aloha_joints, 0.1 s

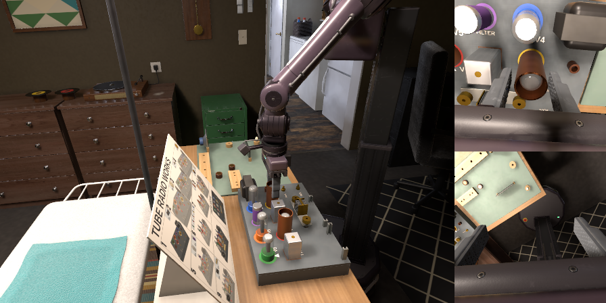R joints 149 -12 -118 70 -77 67 164, 436 88 574, 0 0 -100, 0 -100 0, 110. L joints 50 106 -101 101 -39 2 113, 195 567 106, -1 0 -100, 47 -88 0, 46. Torso joints 934. Base. Camera 41 1250 595, 35 -81 -46, -93 -38 -5
[0.871, 1.853, -1.768, 1.765, -0.684, 0.028, 1.968, 0.42, 2.599, -0.203, -2.052, 1.223, -1.353, 1.173, 2.865, 1.00, 0.934, 0.000, 0.000, 0.000]

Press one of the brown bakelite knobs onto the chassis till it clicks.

[0.872, 1.856, -1.766, 1.773, -0.686, 0.023, 1.971, 0.42, 2.599, -0.198, -2.049, 1.228, -1.353, 1.170, 2.865, 1.00, 0.934, 0.000, 0.000, 0.000]
